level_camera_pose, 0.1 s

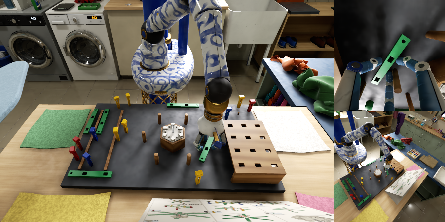R 141 581 433, 0 100 0, -89 0 45, 37, tips 0 -27 146, 23 13 147, -22 13 147. Base. Camera 614, -1 69 73, 100 1 0
R535645358500600500411500545037t500500500i500500500m500500500 B500500500

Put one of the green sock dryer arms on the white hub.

R535645358500600500411500545035t500503500i498499500m502499500
